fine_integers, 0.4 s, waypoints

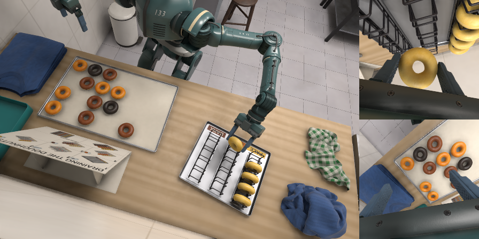R 377 -176 1107, 0 0 -100, 0 100 0, 110. L 297 636 928, 70 7 -71, 19 94 28, 69. Base. Camera 701 555 1738, -37 -19 -91, -62 78 9
37724,-17583,110676,17,-31412,-18,11000,29700,63594,92755,3686,23401,2461,6904,0,0,0

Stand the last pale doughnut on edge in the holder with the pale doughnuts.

37730,-17570,110682,18,-31414,-8,11000,23483,74906,90775,-1900,23789,973,6853,-9,11,0
